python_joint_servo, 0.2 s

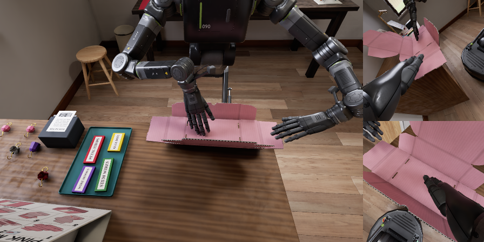R joints 47 34 -58 117 54 -84 70, 371 -39 822, -43 32 -84, 90 13 -42, 29, tips 55 104 74, 27 143 97, 4 153 102, -18 145 97, -40 121 88. L joints 46 50 -39 71 104 -82 -82, 481 318 803, 1 -13 -99, -6 99 -13, 30, tips 56 -104 74, 26 -144 97, 4 -153 102, -17 -145 98, -40 -124 85. Torso joints 266. Base. Camera 1008 -70 1454, -67 -8 -74, -7 100 -4
right.servo_j([0.828, 0.595, -1.019, 2.034, 0.942, -1.469, 1.223])
right.gripper.move(0.029)
right.move_thumb(0.055, 0.104, 0.074)
right.move_index(0.027, 0.143, 0.097)
right.move_middle(0.004, 0.153, 0.102)
right.move_ring(-0.018, 0.145, 0.097)
right.move_little(-0.040, 0.121, 0.088)
left.servo_j([0.796, 0.878, -0.675, 1.243, 1.807, -1.439, -1.428])
left.gripper.move(0.030)
left.move_thumb(0.056, -0.104, 0.074)
left.move_index(0.026, -0.144, 0.097)
left.move_middle(0.004, -0.153, 0.102)
left.move_ring(-0.017, -0.145, 0.098)
left.move_little(-0.040, -0.124, 0.085)
torso.move(0.266)
base.move(0.000, 0.000, 0.000)

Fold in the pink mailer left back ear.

right.servo_j([0.819, 0.586, -1.019, 1.985, 1.008, -1.487, 1.219])
right.gripper.move(0.015)
right.move_middle(-0.003, 0.141, 0.113)
right.move_ring(-0.023, 0.135, 0.107)
right.move_little(-0.040, 0.123, 0.084)
left.servo_j([0.953, 0.697, -0.727, 0.910, 1.714, -1.488, -1.552])
left.move_little(-0.040, -0.124, 0.084)
